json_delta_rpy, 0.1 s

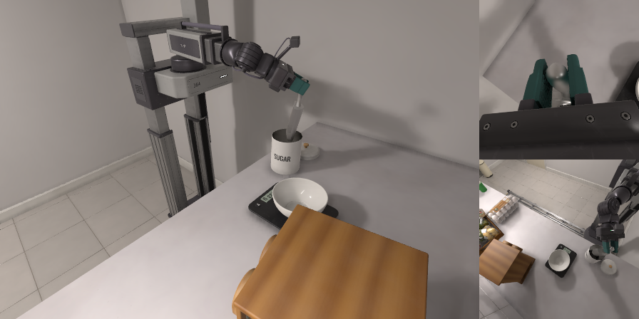R 628 -3 310, 69 54 -48, 60 -80 -4, 22. Base. Camera 1008 -687 550, -58 60 -55, 74 68 -4

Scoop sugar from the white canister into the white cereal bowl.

{"arm": {"position": {"x": -0.1, "y": 0.0, "z": -10.6}, "rotation": {"roll": -0.2, "pitch": 0.2, "yaw": 0.0}, "grip": 0.00}}
